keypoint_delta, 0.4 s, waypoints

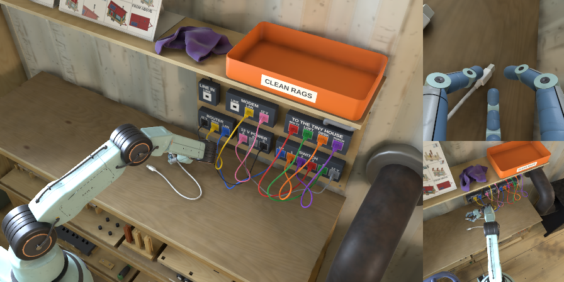R -155 1262 1234, -53 59 60, 60 -24 76, 34, tips 0 -25 147, 21 13 147, -22 12 147. Base. Camera 1298, 0 70 72, 100 0 0

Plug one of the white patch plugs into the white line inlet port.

R494513506503500505498502498t500500500i500500500m500500500
